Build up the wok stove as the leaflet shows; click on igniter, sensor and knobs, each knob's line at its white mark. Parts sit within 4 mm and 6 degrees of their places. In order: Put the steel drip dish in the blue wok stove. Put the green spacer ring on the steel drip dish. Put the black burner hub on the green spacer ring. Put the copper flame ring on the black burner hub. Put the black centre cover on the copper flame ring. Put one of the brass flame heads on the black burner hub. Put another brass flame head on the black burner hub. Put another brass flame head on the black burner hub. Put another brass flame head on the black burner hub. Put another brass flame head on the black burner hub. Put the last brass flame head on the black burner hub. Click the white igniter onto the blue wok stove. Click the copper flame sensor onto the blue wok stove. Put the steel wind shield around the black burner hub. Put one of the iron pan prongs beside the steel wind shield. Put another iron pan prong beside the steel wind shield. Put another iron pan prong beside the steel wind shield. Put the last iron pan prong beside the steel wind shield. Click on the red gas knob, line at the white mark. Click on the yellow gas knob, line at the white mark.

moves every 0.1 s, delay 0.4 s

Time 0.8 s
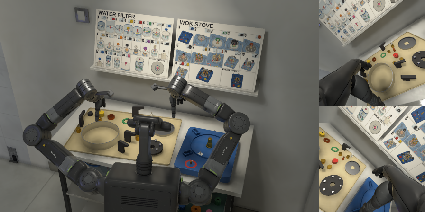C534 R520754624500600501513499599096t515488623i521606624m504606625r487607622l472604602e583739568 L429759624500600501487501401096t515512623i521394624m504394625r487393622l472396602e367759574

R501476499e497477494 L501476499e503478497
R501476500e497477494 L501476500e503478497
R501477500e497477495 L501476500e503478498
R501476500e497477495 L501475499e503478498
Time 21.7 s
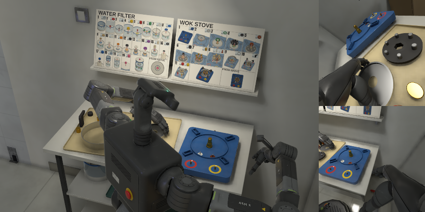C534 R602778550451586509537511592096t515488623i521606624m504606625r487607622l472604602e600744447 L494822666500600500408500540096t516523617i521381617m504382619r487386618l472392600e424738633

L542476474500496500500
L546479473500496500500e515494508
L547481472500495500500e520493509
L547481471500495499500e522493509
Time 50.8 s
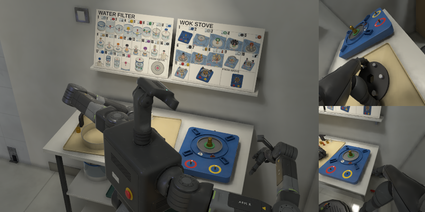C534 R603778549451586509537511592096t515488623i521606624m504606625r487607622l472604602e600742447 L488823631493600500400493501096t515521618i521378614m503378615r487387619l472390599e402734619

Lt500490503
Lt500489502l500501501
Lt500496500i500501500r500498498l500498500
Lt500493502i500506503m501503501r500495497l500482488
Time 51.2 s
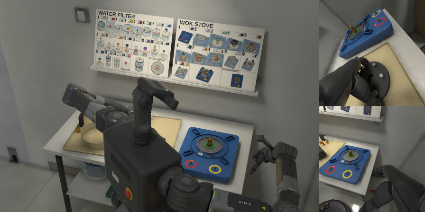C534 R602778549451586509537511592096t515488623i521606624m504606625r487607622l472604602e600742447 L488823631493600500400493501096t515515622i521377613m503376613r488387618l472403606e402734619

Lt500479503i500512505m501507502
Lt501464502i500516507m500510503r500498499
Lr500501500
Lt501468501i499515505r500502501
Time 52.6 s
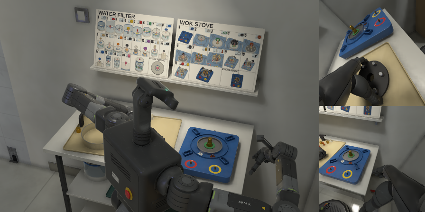C534 R602778549451587509537511592096t515488623i521606624m504606625r487607622l472604602e600742447 L488823631493600500400493501096t515502625i521380615m504378614r487384615l472388597e402734619

L540473496500507500500
L547474496500508500500
L551473496500508499500
L551474496500508499500e544496527
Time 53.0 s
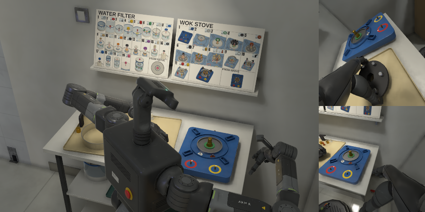C534 R602778549451587509537511592096t515488623i521606624m504606625r487607622l472604602e600742447 L493815631493600500400493504096t515502625i521380615m504378615r487384616l472388597e402734619

L552474495500509499500e547492524
L551475496501509500500e549490521
L551477495501509500500e552489518
L552478495501509499500e553490514
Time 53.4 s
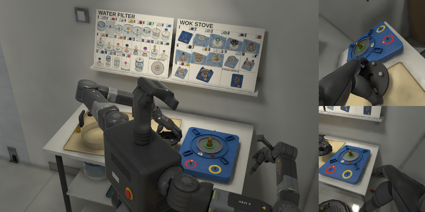C534 R603778550451587509537511592096t515488623i521606624m504606625r487607622l472604602e600742447 L509806630493600501401493513096t515502625i521380615m504378615r487384616l472388596e415734628

L552480495500509499500
L550484495500508499500t499470501i499517506
L546490495500507499500
L540497496500507499500
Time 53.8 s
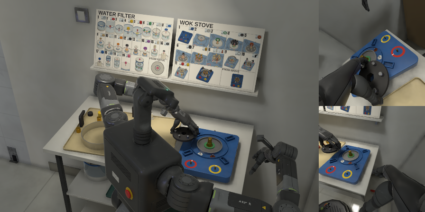C534 R603778550451586509537511592096t515488623i521606624m504606625r487607622l472604602e600742447 L532797628492600502404492527096t515502625i521380615m504378615r487384616l472387596e435731637

L535503497500506499500
L527508498501505500500
L521508498501503499500
L512505498500502499500
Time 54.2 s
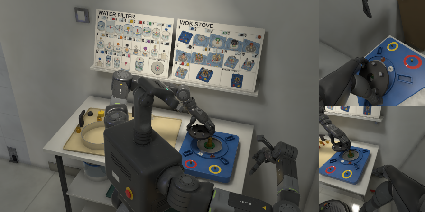C534 R603778550451586509537511592096t515488623i521606624m504606625r487607622l472604602e600742447 L552792627493600502408493538096t515502625i521380614m504378615r487384616l472387596e455729640

L505500499500501499500
hold
hold
hold
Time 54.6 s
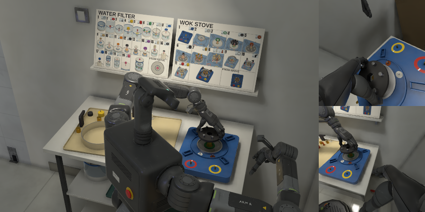C534 R603778549451586509537511592096t515488623i521606624m504606625r487607622l472604602e600742446 L563796626493600503410492543096t514502625i521380614m504378615r487384616l472387596e468731639

L499498499t501471501r501501501
L498500498501499499500
L498503498501498499500e501497500
L498503499i498517506r500499499
L499503499
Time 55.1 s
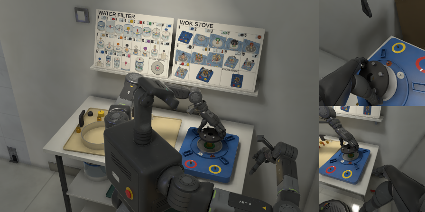C534 R603778549451586509537511592096t515488623i521606624m504606625r487607622l472604602e600742446 L563796626493600503410493544096t514502625i521380614m504378615r487384616l472387596e470731639

L499503499
L499504499r500503501
L499503499
L499503499
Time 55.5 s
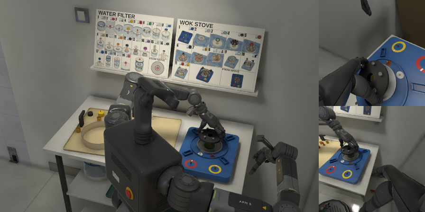C534 R603778549451586509537511592096t515488623i521606624m504606625r487607622l472604602e600742446 L563798626494600504410493542096t515501625i521380614m504378615r488383615l472387596e470731639

L500503499
L500503500
L500503500
L499503499
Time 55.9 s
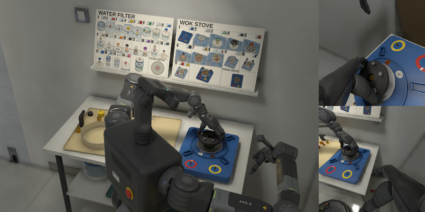C534 R603778549451586509537511592096t515488623i521606624m504606625r487607622l472604602e600742446 L563801626494600504410493542096t515501625i521380614m504378615r487384615l472387596e470732639

L499503499
L499503499
L499503499
L499504499
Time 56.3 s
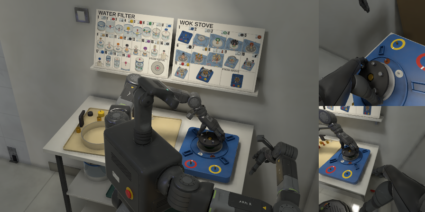C534 R603778549451586509537511592096t515488623i521606624m504606625r487607622l472604602e600742446 L563803626494600504410493542096t515501625i521380614m504378615r487384615l472386595e470733639

L499504499
L499504499
L499503499
L499504499
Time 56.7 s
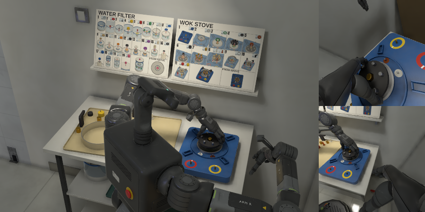C534 R603778549451586509537511592096t515488623i521606624m504606625r487607622l472604602e600742446 L563806626494600504410493542096t515501625i521380614m504378615r487384615l472386595e470734639

L499503499
L499503499
L499502499
hold
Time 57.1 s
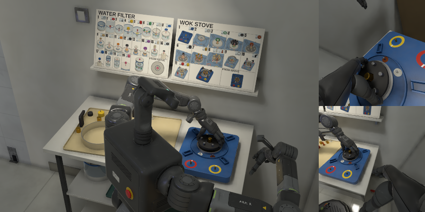C534 R603778549451586509537511592096t515488623i521606624m504606625r487607622l472604602e600742446 L563808626494600504410493542096t515501625i521380614m504378615r487384615l472386595e471735639

hold
L500498500500500500500
L499497500
Li499518507m502509503
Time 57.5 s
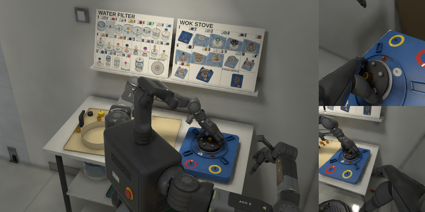C534 R603778549451586509537511592096t515488623i521606624m504606625r487607622l472604602e600742446 L563810626495600504410493542096t515501625i520380614m504378615r487384615l472386595e471736639

L499498499
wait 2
L499500499500500501500t500482503i499512505m501506502r500501501
Lt500496501i500503501m500501500r500501500l500499500
Lt499500500i500499500m500499500r500499499
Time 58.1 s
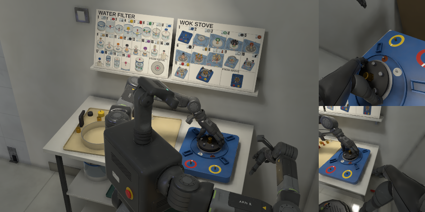C534 R603778549451586509537511592096t515488623i521606624m504606625r487607622l472604602e600742447 L563810626495600504410493542096t515501625i521380615m504378615r487384615l472386595e471736639

Lt502500500i500498499m500498499r500498498l500499499
L499498500t502501499i500498498m500498498r500497498l500497498
L499495500t501502499i500498498m500497497r500497498l500497497
L499490500t501511495i500494494m500495495r500491494l498493492
L499486499t499524487i500494495m500495496r500489492l498494493
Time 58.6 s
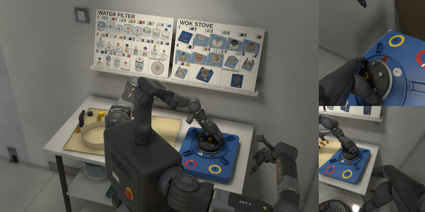C534 R603778549451586509537511592096t515488623i521606624m504606625r487607622l472604602e600742446 L563810626494600504410493542096t515504625i521380614m504378614r487384615l472386595e471736639

L499482499t498524486i500495496r500491493l497491490
L498478500t498517489l498494493
L497476501t501509493r500498498
L497476501500499500500t501505496
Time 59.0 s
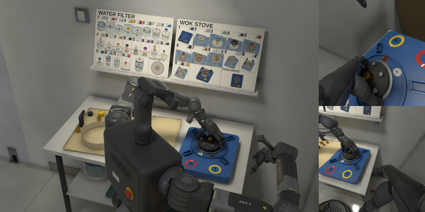C534 R603778549451586509537511592096t515488623i521606624m504606625r487607622l472604602e600742447 L563808626494600504410493542096t516507623i521375611m504373611r487379612l472384593e471736639

L498484500t501504497m500499500
hold
hold
hold
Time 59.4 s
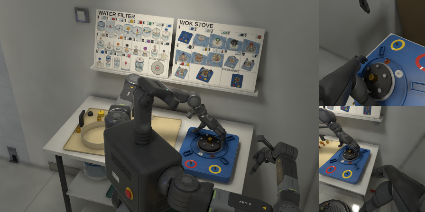C534 R603778549451586509537511592096t515488623i521606624m504606625r487607622l472604602e600742447 L562801626494600504410493542096t514532609i521371607m504370608r487370605l470376585e469733639

Lt500500501i500501501m500502500
Lt500495505i498506506m500519506r500509505l500500501
Lt501488510i496514512m500558501r500542511l501520516
Lt501481513i495519513m501577478r501580489l505558518
Lt499481511i496518510m502561462r502575464l509579489
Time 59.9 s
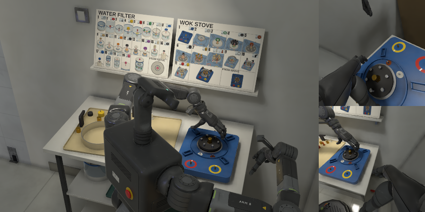C534 R603778549451586509537511592096t515488623i521606624m504606625r487607622l472604602e600742447 L562797626494600504409493541096t515536606i521371607m504369608r487369604l470376585e468732639

Lt501488507m502528469r505543456l508560459
Lt501494503m501507486
Lt501498501m501502494l501502481
Lt499499500l500500495
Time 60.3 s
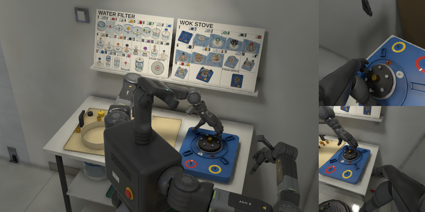C534 R603778549451586509537511592096t515488623i521606624m504606625r487607622l472604602e600742447 L562797626494600504409493541096t516525616i517383618m504428608r485417614l471401602e468732640

L498498500t499497501i500508502r500500496l500500497
L490494505500497500500t499492501i500515502
L479489511500494499500t500487501i500518501e477492502
L467487518500491499500t500486500i500514500
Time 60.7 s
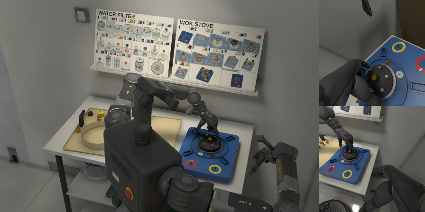C534 R603778549451586509537511592096t515488623i521606624m504606625r487607622l472604602e600742447 L562797626494600504409493541073t516512623i515394623m506456577r490460570l479461562e468732640

L459489523500489499500t500488500i500506500
L453494527499487500500t500496500i500503500
L450497529499485500500t500494500i500508500m500500499r500499499
L448499530500485500500t500497500i500502500m499500500r500499500
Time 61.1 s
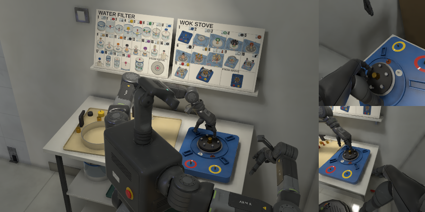C534 R603778549450586509537511592096t515488623i521606624m504606625r487607622l472604602e600742447 L559795628494600504408493538056t515504624i515409625m507457574r490460566l478461559e464730640

L447500530500485499500t500495500i500501500
L447501530500485499500t500495500i500503500
L447501529500485499500t500498500i500499500
L447501530500485500500i500499500
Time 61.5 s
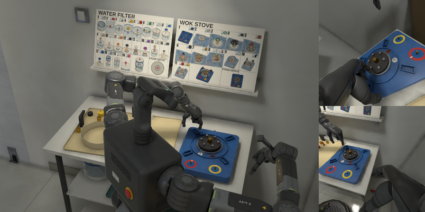C534 R603778549451586509537511592096t515488623i521606624m504606625r487607622l472604602e600742447 L541792639494600502403494522042t515493624i515418625m507456574r490460566l478461559e445730639

L447502529500485500500
L448503529500485500500
L448503529500485499500e467505478
Re500502500 L448503530500485499500e471507478
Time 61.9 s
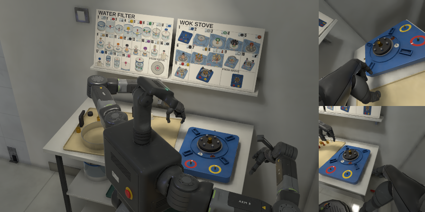C534 R603778550451586509537511592096t515488623i521606624m504606625r487607622l472604602e600742447 L520793651496600501400496501034t515488624i515421625m506457574r490459566l478461559e424732633

L448503529500485500500
L448503530500485500500
L447505529500485500500
L448505530501485499500
